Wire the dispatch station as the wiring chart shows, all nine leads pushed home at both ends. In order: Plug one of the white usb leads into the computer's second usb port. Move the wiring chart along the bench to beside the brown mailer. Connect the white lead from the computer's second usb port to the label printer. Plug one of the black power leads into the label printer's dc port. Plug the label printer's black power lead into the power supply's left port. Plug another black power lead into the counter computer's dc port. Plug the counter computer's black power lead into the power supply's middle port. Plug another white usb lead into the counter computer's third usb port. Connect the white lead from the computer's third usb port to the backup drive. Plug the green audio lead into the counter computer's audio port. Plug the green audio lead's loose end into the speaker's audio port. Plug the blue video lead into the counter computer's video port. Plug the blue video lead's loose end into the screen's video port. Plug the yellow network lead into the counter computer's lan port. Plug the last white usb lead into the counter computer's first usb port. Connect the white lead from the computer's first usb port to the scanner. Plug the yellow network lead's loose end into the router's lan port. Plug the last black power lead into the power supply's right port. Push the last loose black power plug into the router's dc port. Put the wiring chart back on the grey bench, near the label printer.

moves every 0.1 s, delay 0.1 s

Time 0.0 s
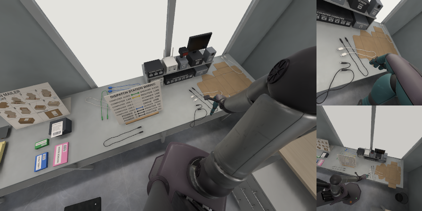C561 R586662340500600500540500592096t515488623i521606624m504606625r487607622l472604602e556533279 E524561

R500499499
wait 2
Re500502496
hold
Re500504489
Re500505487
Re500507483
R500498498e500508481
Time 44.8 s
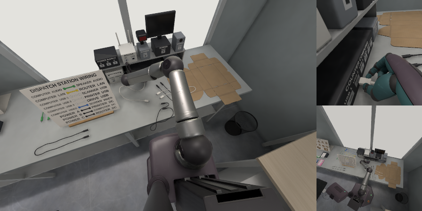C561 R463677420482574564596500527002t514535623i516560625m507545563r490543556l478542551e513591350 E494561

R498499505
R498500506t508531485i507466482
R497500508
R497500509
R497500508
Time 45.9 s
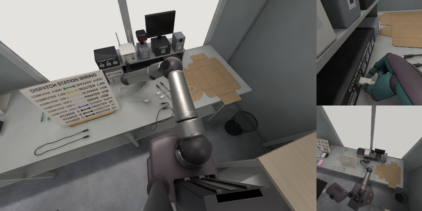C561 R463677421482574564596500527002t514535623i516560625m507545563r490543556l478542551e512592350 E494561

hold
hold
R504499498
hold
hold
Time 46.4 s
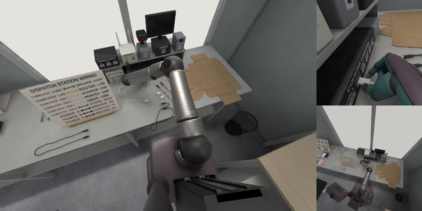C561 R463677420482574565596500528003t516534624i516559625m507545563r490543556l478542551e514591349 E494561

R501498499
hold
hold
hold
R501499499
hold
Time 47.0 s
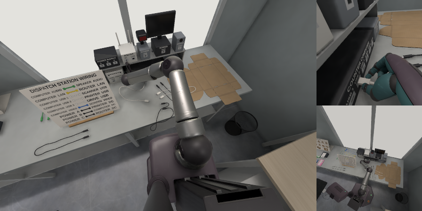C561 R463677420482574564596500527003t516534624i516559625m507545563r490543556l478542551e513591349 E494561

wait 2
Rt505524491i505476489
Rt501507498i501493498
Rt500499500i500501500
Rt500497500i500504500
Rt500495500i500505500r500500501
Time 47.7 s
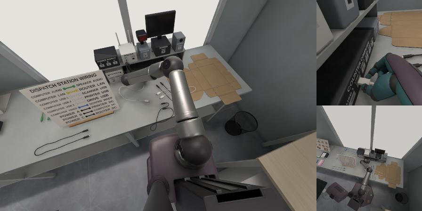C561 R463677420482574564596500527006t516532624i516561625m507545563r490543556l478542551e513591349 E494561

Rt500494500i500506500m500501503r500499502l500500503
Ri499504500m500498507r500498506l501498505
Rt499498500m500499504r500499504l501498506
R502496497m500499507r500499506
R506486486t500501500r500499505l500500502
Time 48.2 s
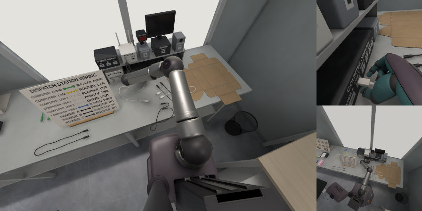C561 R463677420482574565596500527015t515526624i515567625m507544568r490541561l479540557e513591349 E494561

R509474473499499500500m500500505r500498503l500500502
R505461457497495501500r500500502
R497454445495490501500t500499500i500501500r500500501
R485452438493485501500l500499501
R475454434491481500500t500498500i500501500
